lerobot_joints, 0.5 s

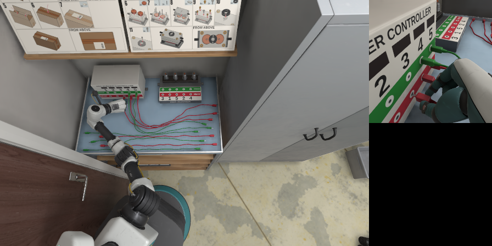R joints 46 16 50 -44 -96 136, 543 -548 947, 33 -52 -79, -77 -63 10, 1, tips 17 36 124, 16 59 126, 6 45 62, -11 43 55, -22 42 51. Torso joints 354. Base. Camera -114 -293 2094, 20 -28 -94, -83 -56 -1
{"j1.pos": 45.9, "j2.pos": 16.3, "j3.pos": 49.8, "j4.pos": -43.9, "j5.pos": -95.7, "j6.pos": 135.6, "grip.pos": 1, "thumb_x.pos": 16.8, "thumb_y.pos": 36.0, "thumb_z.pos": 124.2, "index_x.pos": 15.6, "index_y.pos": 59.0, "index_z.pos": 125.7, "middle_x.pos": 6.4, "middle_y.pos": 45.3, "middle_z.pos": 62.3, "ring_x.pos": -10.5, "ring_y.pos": 43.3, "ring_z.pos": 55.5, "little_x.pos": -22.2, "little_y.pos": 42.2, "little_z.pos": 50.6, "t1.pos": 353.8, "forward.pos": 0.0, "left.pos": 0.0, "turn_left.pos": 0.0}

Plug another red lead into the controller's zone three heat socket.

{"j1.pos": 47.4, "j2.pos": 16.5, "j3.pos": 46.9, "j4.pos": -44.0, "j5.pos": -94.3, "j6.pos": 136.3, "grip.pos": 0, "thumb_x.pos": 19.1, "thumb_y.pos": 53.1, "thumb_z.pos": 118.1, "index_x.pos": 19.6, "index_y.pos": 40.1, "index_z.pos": 117.7, "middle_x.pos": 6.4, "middle_y.pos": 45.1, "middle_z.pos": 63.0, "ring_x.pos": -10.8, "ring_y.pos": 43.7, "ring_z.pos": 55.3, "little_x.pos": -21.7, "little_y.pos": 42.0, "little_z.pos": 51.0, "t1.pos": 353.8, "forward.pos": 0.1, "left.pos": -0.1, "turn_left.pos": 0.0}
